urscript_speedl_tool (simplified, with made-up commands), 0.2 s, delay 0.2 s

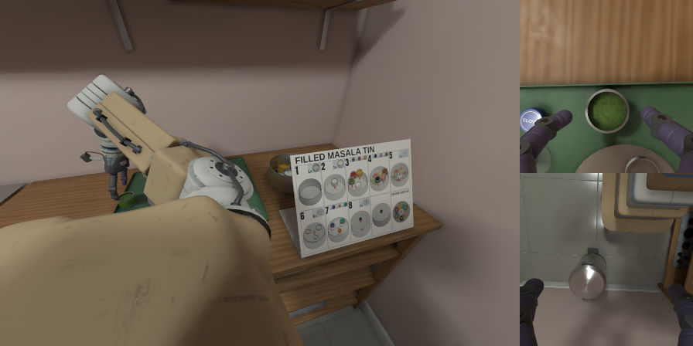R 301 376 -227, 0 100 0, -26 0 96, 126, tips 0 -74 146, 0 74 147. L -514 419 486, -26 96 -8, -30 0 95, 71, tips 0 44 146, 0 -44 147. Base. Head 75 35. Camera 501, 0 58 81, 100 0 0

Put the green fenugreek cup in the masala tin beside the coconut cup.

right: speedl(in_tool([0.000, 0.000, 0.000, 0.00, 0.00, 0.00]), a=5)
right: rq_move(0)
right: set_thumb([0.000, 0.000, 0.000])
right: set_index([0.000, 0.000, 0.000])
left: speedl(in_tool([-0.012, 0.000, 0.040, -0.04, 0.02, -0.01]), a=5)
left: rq_move(129)
left: set_thumb([0.000, 0.000, 0.000])
left: set_index([0.000, 0.002, 0.000])
set_base([0.000, 0.000, 0.00])
set_head([0.00, 0.00])
